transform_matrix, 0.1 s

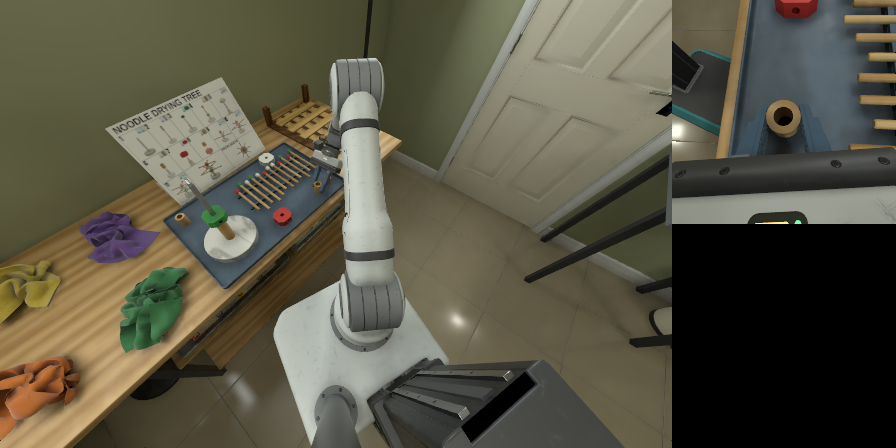R 542 -105 34, -31 59 -75, 88 47 0, 31. Base. Camera -14 117 673, 48 -26 -84, -47 -88 0
matrix: -0.351 0.882 -0.315 0.542 0.658 0.471 0.588 -0.105 0.667 -0.001 -0.745 0.034; gripper: 0.031
base: 0.000 0.000 0.000

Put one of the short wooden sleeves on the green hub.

matrix: -0.351 0.882 -0.315 0.543 0.658 0.471 0.588 -0.105 0.667 -0.001 -0.745 0.034; gripper: 0.000
